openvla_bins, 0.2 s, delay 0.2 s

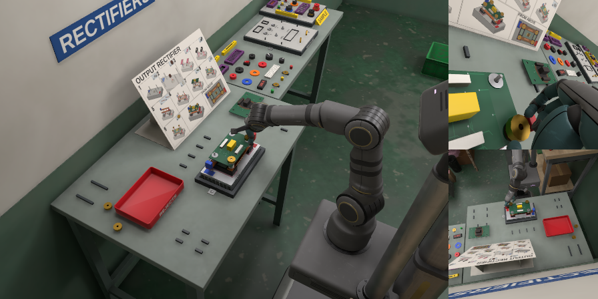R 85 -38 1346, 0 71 70, -8 -70 71, 20, tips 13 17 90, 14 62 91, 5 37 62. Base. Camera 1032, 0 -71 -71

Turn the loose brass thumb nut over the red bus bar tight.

128 128 128 129 90 90 65 128 128 128 128 128 128 128 128 128 128 128 128
